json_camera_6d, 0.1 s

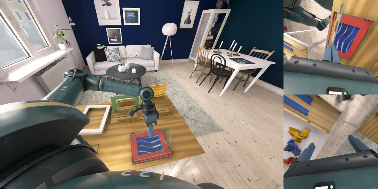R 503 200 97, 0 79 61, -82 -35 45, 110. L 44 194 473, 11 97 23, -15 -21 97, 3. Base. Head 35 38. Camera 584, 0 -79 -61
{"right": {"position": [0.503, 0.200, 0.097], "rotation": [-0.573, 0.503, -0.647, -0.820, -0.352, 0.452], "gripper": 0.110}, "left": {"position": [0.044, 0.194, 0.473], "rotation": [-0.982, 0.141, -0.127, -0.155, -0.208, 0.966], "gripper": 0.003}, "base": [0.000, 0.000, 0.000], "head": [0.609, 0.662]}

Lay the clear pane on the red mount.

{"right": {"position": [0.503, 0.200, 0.097], "rotation": [-0.573, 0.503, -0.647, -0.820, -0.352, 0.452], "gripper": 0.110}, "left": {"position": [0.042, 0.195, 0.471], "rotation": [-0.982, 0.143, -0.126, -0.154, -0.209, 0.966], "gripper": 0.000}, "base": [0.000, 0.000, 0.000], "head": [0.609, 0.662]}
